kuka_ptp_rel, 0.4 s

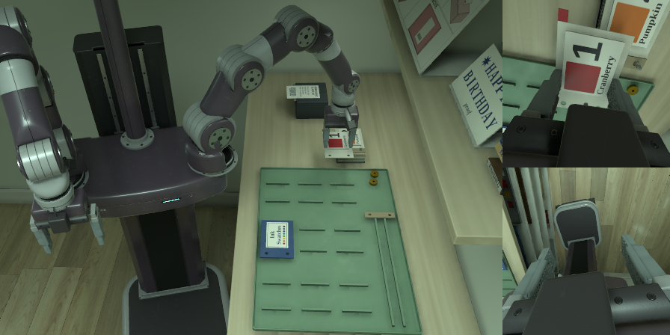R joints -14 -7 12 119 0 56 13, 326 -123 309, 0 0 -100, 0 -100 0, 94. L joints 110 37 20 91 1 33 56, -85 586 99, 1 0 -100, 22 98 0, 65. Torso joints 721. Base. Camera 1040 132 1122, -72 12 -69, 18 98 -3

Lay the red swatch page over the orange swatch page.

R: PTP_REL {A1 0.09, A2 0.03, A3 0.01, A4 -0.02, A5 0.02, A6 -0.01, A7 -0.10}
L: PTP_REL {A1 4.87, A2 9.52, A3 -4.48, A4 -12.39, A5 0.02, A6 7.34, A7 -4.88}
L: GRIP(62.3)
